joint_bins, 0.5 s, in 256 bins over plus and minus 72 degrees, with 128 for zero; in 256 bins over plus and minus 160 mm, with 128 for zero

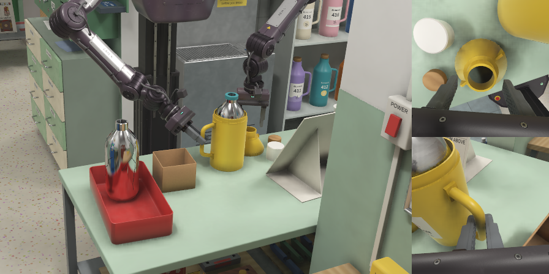R joints 60 48 -119 98 20 -13 68, 498 -79 113, 61 58 -54, 69 -72 0, 13. L joints 86 31 -124 100 -55 -9 130, 415 146 105, 0 0 -100, -45 -89 0, 68. Torso joints 859. Base. Camera 1995 -845 924, -80 42 -43, 44 90 5

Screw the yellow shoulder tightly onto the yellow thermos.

128 128 128 128 128 128 128 1 124 126 127 123 131 127 126 157 128 128 128 128
